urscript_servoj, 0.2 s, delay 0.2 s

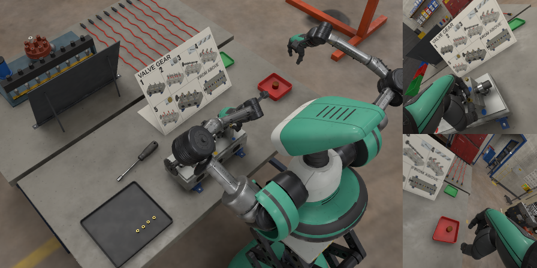R joints 110 87 -75 114 -103 86 -140, 472 -399 250, 0 0 -100, 97 -25 0, 23, tips 15 21 125, 15 73 125, 6 44 74, -10 40 66, -21 39 59. L joints 139 20 -114 120 84 -74 109, 430 -3 156, -1 -1 -100, -98 -19 1, 8, tips 18 -31 106, 18 -63 108, 6 -44 74, -10 -40 66, -22 -40 59. Torso joints 226. Base. Camera -263 698 1404, 47 -38 -80, -65 -76 -2
servoj([1.9130, 1.5135, -1.3100, 1.9917, -1.7996, 1.4982, -2.4412]) # right
rq_move(194) # right
set_thumb([0.015, 0.021, 0.125]) # right
set_index([0.015, 0.073, 0.125]) # right
set_middle([0.006, 0.044, 0.074]) # right
set_ring([-0.010, 0.040, 0.066]) # right
set_little([-0.021, 0.039, 0.059]) # right
servoj([2.4306, 0.3510, -1.9956, 2.0985, 1.4594, -1.2962, 1.9056]) # left
rq_move(234) # left
set_thumb([0.018, -0.031, 0.106]) # left
set_index([0.018, -0.063, 0.108]) # left
set_middle([0.006, -0.044, 0.074]) # left
set_ring([-0.010, -0.040, 0.066]) # left
set_little([-0.022, -0.040, 0.059]) # left
set_torso([0.226])
set_base([0.000, 0.000, 0.0000])

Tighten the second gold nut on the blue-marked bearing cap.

servoj([1.9122, 1.5143, -1.3106, 1.9917, -1.7991, 1.4965, -2.4413]) # right
rq_move(195) # right
set_ring([-0.010, 0.040, 0.065]) # right
set_little([-0.021, 0.039, 0.060]) # right
servoj([2.3983, 0.0619, -2.0049, 1.7684, 1.8326, -1.6620, 2.5017]) # left
rq_move(253) # left
set_thumb([0.018, -0.036, 0.106]) # left
set_index([0.018, -0.058, 0.108]) # left
set_middle([0.007, -0.043, 0.074]) # left
set_base([0.000, 0.000, -0.0003])
